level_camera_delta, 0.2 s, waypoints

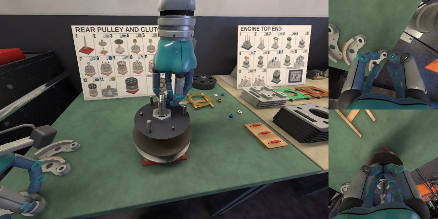R 18 146 225, -1 100 0, 24 0 -97, 7, tips 0 -10 123, 11 0 123, 0 11 123, -10 0 123. L -236 226 46, 1 100 -2, 98 -1 -21, 26, tips 0 19 123, 20 0 123, 0 -20 123, -19 0 123. Base. Head -9 38. Camera 271, 0 62 79, 100 0 0

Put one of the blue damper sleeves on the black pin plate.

R500505500500500500493t500505498i492500495m500491495r508500496 L500500500500500500501t500500500i500500500m500500500r500500500 B500500500
